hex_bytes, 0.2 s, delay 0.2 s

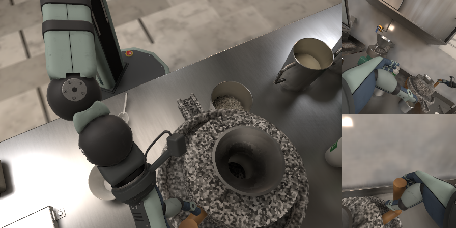R 30 447 4, 70 71 -9, -12 -1 -99, 50, tips 13 8 105, 18 71 106, 3 70 105, -10 71 102. L 280 351 737, -48 12 -87, -88 0 48, 81, tips 13 10 103, 18 -89 104, 3 -89 105, -11 -90 102. Camera 768, -1 91 42, 100 1 0

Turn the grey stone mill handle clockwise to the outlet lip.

8027F57F5800800800613800800800800800800800800800800800800800800801800800800000800800800800800800800800800800800800
